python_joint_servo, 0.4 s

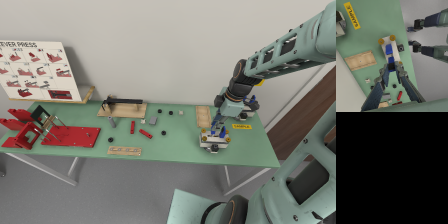R joints 17 15 24 124 -1 43 -95, 402 57 183, -1 9 -100, -98 -20 0, 19. Torso joints 430. Base. Camera -7 157 712, 61 18 -77, 29 -96 0
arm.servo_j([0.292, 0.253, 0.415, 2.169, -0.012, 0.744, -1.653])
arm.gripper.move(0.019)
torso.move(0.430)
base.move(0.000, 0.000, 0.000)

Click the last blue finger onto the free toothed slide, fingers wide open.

arm.servo_j([0.280, 0.270, 0.414, 2.157, -0.021, 0.749, -1.638])
arm.gripper.move(0.010)
